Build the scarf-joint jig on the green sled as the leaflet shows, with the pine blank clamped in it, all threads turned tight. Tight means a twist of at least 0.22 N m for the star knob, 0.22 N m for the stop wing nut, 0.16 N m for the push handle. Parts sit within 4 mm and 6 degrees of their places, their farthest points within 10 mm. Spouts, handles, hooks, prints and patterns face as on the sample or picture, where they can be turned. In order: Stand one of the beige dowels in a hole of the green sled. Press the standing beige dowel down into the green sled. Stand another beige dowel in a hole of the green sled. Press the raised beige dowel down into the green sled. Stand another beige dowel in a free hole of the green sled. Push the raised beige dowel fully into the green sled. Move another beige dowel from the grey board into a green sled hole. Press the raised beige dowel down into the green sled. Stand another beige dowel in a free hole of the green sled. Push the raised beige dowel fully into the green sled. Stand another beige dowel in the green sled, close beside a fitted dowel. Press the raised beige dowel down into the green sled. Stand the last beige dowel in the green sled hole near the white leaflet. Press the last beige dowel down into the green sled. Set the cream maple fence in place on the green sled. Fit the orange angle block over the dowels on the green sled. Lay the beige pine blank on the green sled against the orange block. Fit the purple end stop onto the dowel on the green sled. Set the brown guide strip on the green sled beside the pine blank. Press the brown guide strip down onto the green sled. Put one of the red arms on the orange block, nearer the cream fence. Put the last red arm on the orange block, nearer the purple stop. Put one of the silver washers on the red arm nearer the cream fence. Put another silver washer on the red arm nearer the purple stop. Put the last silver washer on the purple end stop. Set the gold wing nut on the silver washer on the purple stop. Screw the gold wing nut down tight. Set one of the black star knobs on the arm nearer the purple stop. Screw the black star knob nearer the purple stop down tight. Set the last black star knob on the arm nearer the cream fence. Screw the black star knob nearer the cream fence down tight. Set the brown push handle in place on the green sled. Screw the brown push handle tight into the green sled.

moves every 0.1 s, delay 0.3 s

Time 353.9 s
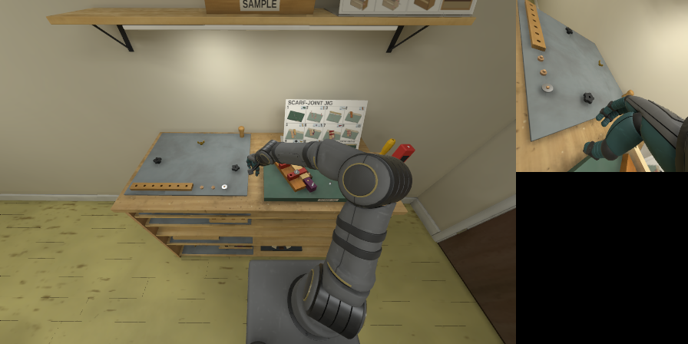C551 R495646372500600501451499587038t513514605i520564605m505564606e553563292 E500549

R440526492
R452540494
R468551496
R482553498
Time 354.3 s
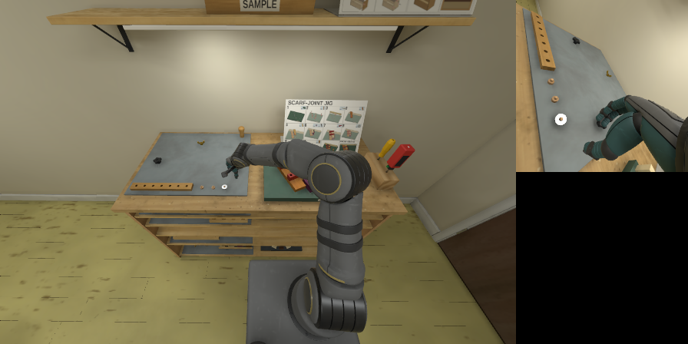C551 R473648369500600500451500587038t513514605i520564605m505564606e540566297 E500549

R493545499
R498532499
R501518500
R501508500
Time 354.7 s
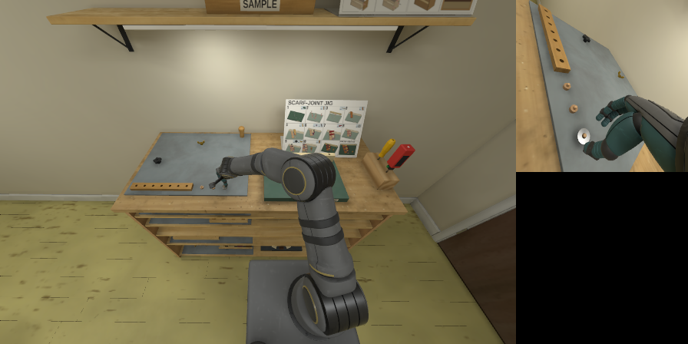C551 R463663368501600500451500587038t513514605i520564605m505564606e528573302 E500549

hold
hold
R501500500
hold
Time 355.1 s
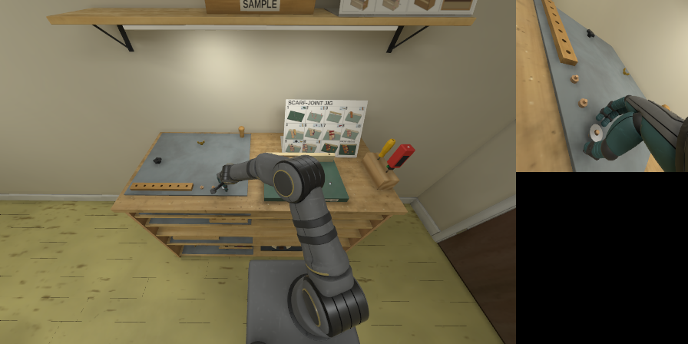C551 R463670368500600500451500587038t513514605i520564605m505564606e524576303 E500549

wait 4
R501499500
hold
hold
Rt500506500i500495500m500495500
hold
Rt500506500i500495500m500494500
Rt499505500i500495500m500494500
Rt499505500i500495500m500494500
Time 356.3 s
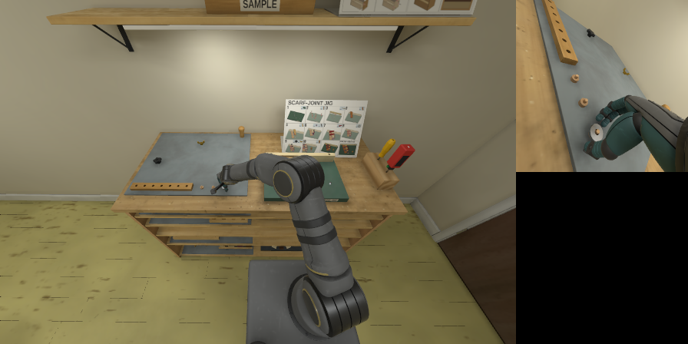C551 R463670368500600500451500587033t513516605i520562605m505562606e524576303 E500549

Rt500505500i500495500m500494500
Rt500500499i500495500m500499500
Ri500495500
Rt500503499i500499500m500497499
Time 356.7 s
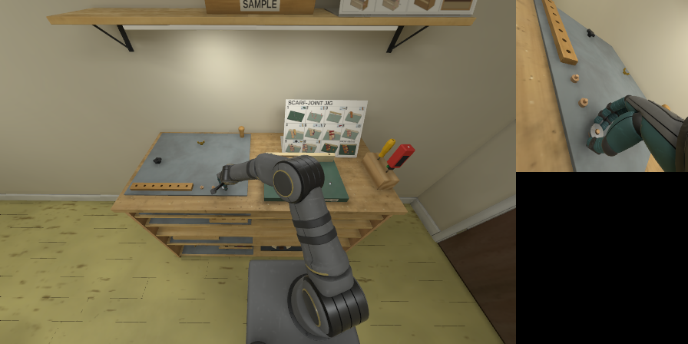C551 R463670368500600500451500587022t513522605i520556605m505556606e524576303 E500549

Rt501508498i499499499m500495498
Rt501508499i499500499m500496499
hold
R501494500
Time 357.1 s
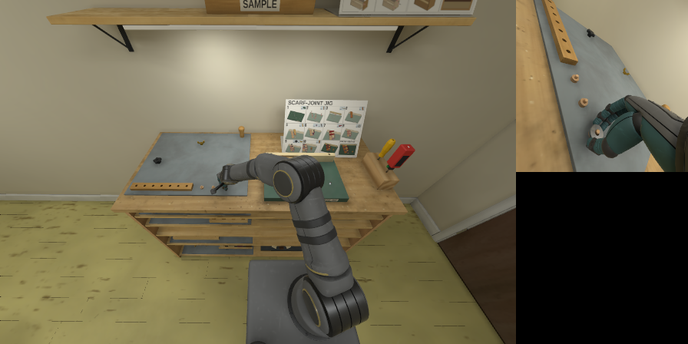C551 R463670368500600500451500587020t513521604i520553606m505555606e524576303 E500549

R501485500t499505499
R503469500i500498499
R506452500
R516442499t500506499i500498500m500496498
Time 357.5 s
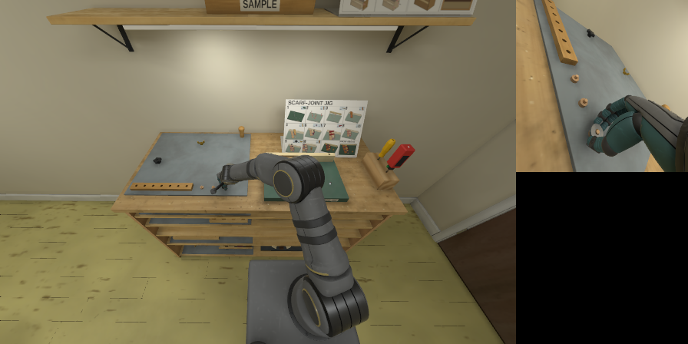C551 R463669368500600500451500587019t513523604i520555605m505555606e524576303 E500549

R531442498500501500500
R547453497500502500500
R561469497499504500500t500507498i500497499m500495498e540476474
R569484496499505500500e538480474
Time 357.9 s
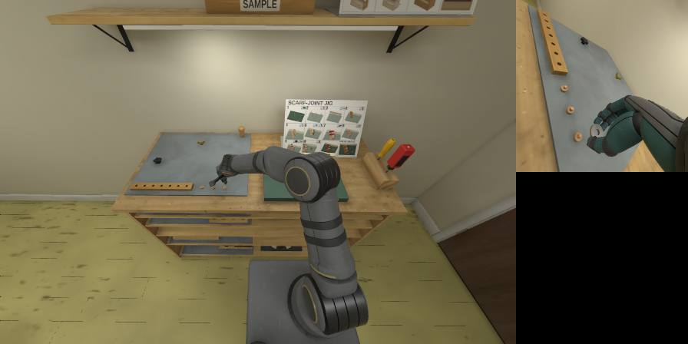C551 R465655368500600500451500587019t513523604i520554605m505555606e529571301 E500549

R573493496499506500500
R574498496500506500500t500507499
R574499496500506500500
R575500496500506500500
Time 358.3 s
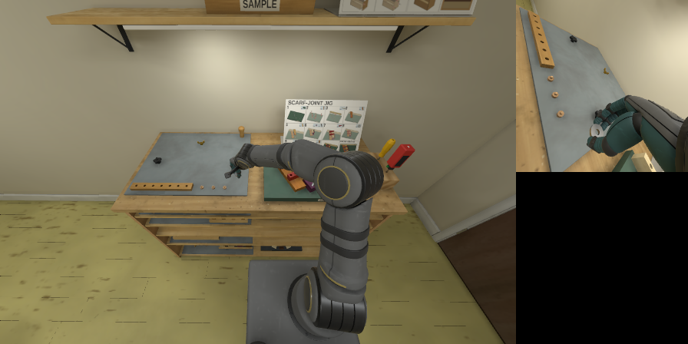C551 R483645367500600500455500589019t513523604i520554605m505555605e541563293 E500549

R575500496499507500500
R575500496499507500500
R575500497499507500500
R575500497500507500500e536503480
